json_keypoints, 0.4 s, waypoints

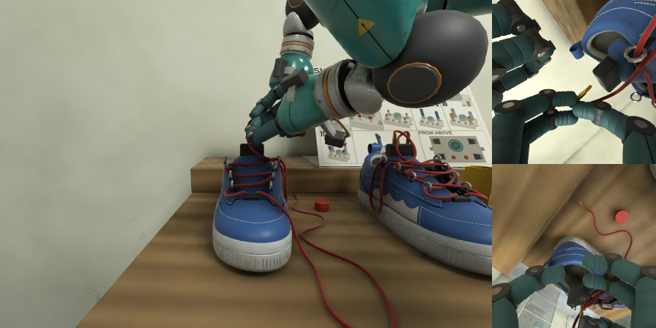R 617 -66 139, 0 18 -98, -73 -68 -12, 18, tips 0 -18 129, 12 17 131, -12 17 131. L 566 -16 167, 81 56 -18, -51 52 -69, 0, tips 0 7 129, 12 -5 130, -12 -2 130. Base. Head 0 10. Camera 187 0 158, 98 0 -17, 0 -100 0
{"right": {"points": [616.9, -87.3, 256.8, 630.7, -52.9, 141.1, 603.4, -78.4, 136.4], "thumb": [0.0, -17.9, 129.3], "index": [11.5, 16.9, 130.7], "middle": [-11.5, 16.8, 130.8]}, "left": {"points": [469.2, -82.8, 188.8, 561.3, -10.7, 160.1, 571.5, -21.1, 173.8], "thumb": [0.0, 7.0, 129.2], "index": [11.5, -5.0, 130.5], "middle": [-11.5, -2.4, 129.9]}, "base": [0.0, 0.0, 0.000], "head": [0.000, 0.175]}

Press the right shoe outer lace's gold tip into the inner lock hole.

{"right": {"points": [616.6, -87.2, 255.9, 630.2, -52.9, 140.2, 603.3, -78.0, 135.6], "thumb": [0.0, -17.2, 129.1], "index": [11.5, 16.4, 130.1], "middle": [-11.5, 17.1, 131.0]}, "left": {"points": [470.2, -83.2, 187.8, 561.1, -10.9, 156.1, 571.7, -20.9, 169.8], "thumb": [0.0, 4.0, 127.1], "index": [11.5, -0.3, 128.0], "middle": [-11.5, -1.2, 129.1]}, "head": [0.002, 0.175]}
